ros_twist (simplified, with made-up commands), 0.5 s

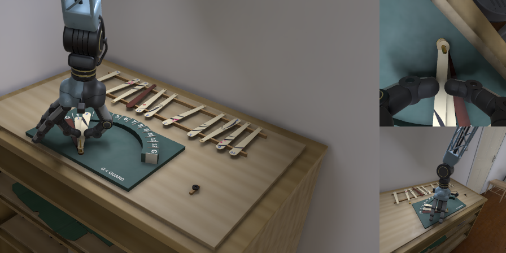R 555 -6 824, -5 6 -100, -69 72 8, 6, tips 0 -17 158, 30 111 168, 0 12 160, -30 111 167. Camera -65 -796 1472, 69 49 -52, 61 -79 7

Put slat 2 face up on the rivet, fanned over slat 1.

twist: {linear: {x: 0.000, y: 0.000, z: -0.019}, angular: {x: 0.00, y: 0.00, z: 0.00}}
gripper: {position: 0.000}
thumb: {thumb_x: 0.000, thumb_y: 0.000, thumb_z: 0.000}
index: {index_x: 0.000, index_y: 0.000, index_z: 0.000}
middle: {middle_x: 0.000, middle_y: 0.000, middle_z: 0.000}
ring: {ring_x: 0.000, ring_y: 0.000, ring_z: 0.000}
